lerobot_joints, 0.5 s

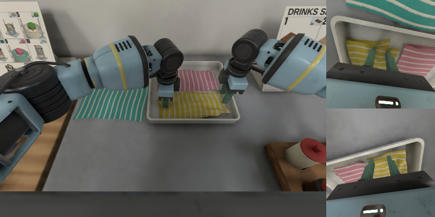R joints 101 39 -78 87 77 -91 -41, 564 -234 37, -1 0 -100, -100 4 1, 36. L joints 105 5 -87 70 77 -87 -29, 554 -10 19, 1 0 -100, 100 -5 1, 28. Torso joints 393. Base. Head 0 55. Camera 191 0 486, 57 0 -82, 0 -100 0
{"right_j1.pos": 101.2, "right_j2.pos": 38.8, "right_j3.pos": -78.3, "right_j4.pos": 86.8, "right_j5.pos": 77.4, "right_j6.pos": -90.7, "right_j7.pos": -41.0, "right_grip.pos": 33, "left_j1.pos": 104.9, "left_j2.pos": 5.2, "left_j3.pos": -87.5, "left_j4.pos": 69.5, "left_j5.pos": 76.5, "left_j6.pos": -86.6, "left_j7.pos": -28.6, "left_grip.pos": 25, "t1.pos": 393.4, "forward.pos": 0.0, "left.pos": 0.0, "turn_left.pos": 0.0, "pan.pos": 0.0, "tilt.pos": 55.0}

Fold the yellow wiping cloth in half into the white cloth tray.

{"right_j1.pos": 101.2, "right_j2.pos": 38.7, "right_j3.pos": -78.3, "right_j4.pos": 86.7, "right_j5.pos": 77.4, "right_j6.pos": -90.7, "right_j7.pos": -41.1, "right_grip.pos": 33, "left_j1.pos": 104.7, "left_j2.pos": 5.1, "left_j3.pos": -87.5, "left_j4.pos": 69.3, "left_j5.pos": 76.4, "left_j6.pos": -86.5, "left_j7.pos": -28.8, "left_grip.pos": 30, "t1.pos": 393.3, "forward.pos": 0.0, "left.pos": 0.1, "turn_left.pos": 0.0, "pan.pos": 0.0, "tilt.pos": 55.0}
